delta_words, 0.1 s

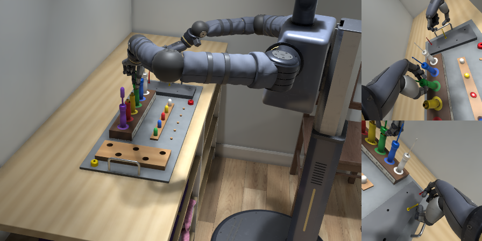R -17 751 1756, -12 99 -1, -99 -12 -10, 13, tips 17 27 106, 18 66 108, 6 44 74, -10 40 66, -21 39 59. L -136 710 1512, -3 100 -1, 23 0 -97, 20, tips 14 -27 124, 23 -61 125, 6 -63 126, -10 -43 56, -22 -42 51. Base. Camera 854, 2 50 87, 100 -5 0

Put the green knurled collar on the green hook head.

R right 0 close 1t499499501i500500500m500500500r500500500l500500500 L right 2 down 1 away 1 ccw 17 open 5t501502500i500497500m500498500r500500499l501501501 B500500500
